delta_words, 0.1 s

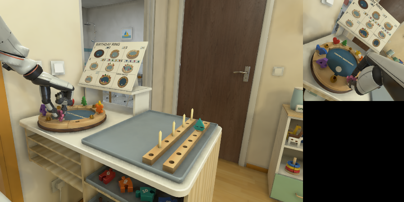R -387 245 722, 4 100 6, 55 -7 83, 0, tips 21 52 176, 23 79 178, 9 64 89, -14 61 79, -31 60 72. Base. Camera 326, 1 24 97, 100 -4 0

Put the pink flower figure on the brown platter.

R right 0 open 1t500498500i500503500m500500500r500500500l501500500 B500500500
